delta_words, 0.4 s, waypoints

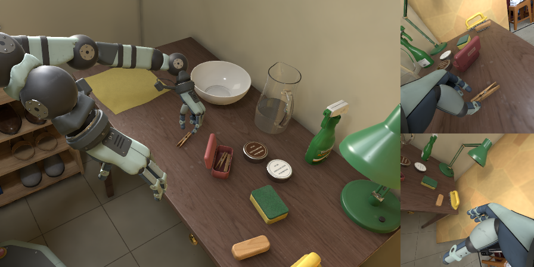R -77 485 368, 0 100 0, 99 0 -15, 81, tips 13 -10 103, 18 89 104, 3 90 105, -11 90 102. L 23 791 816, -17 94 -29, -85 1 52, 15, tips 13 -20 105, 13 -59 106, 5 -37 62, -9 -34 55. Camera 826, 5 70 71, 100 -8 0

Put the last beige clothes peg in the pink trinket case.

R right 0 tipaway 0 L down 23 near 4 tipaway 0 close 3t500498500i500502500m500500500r500500500
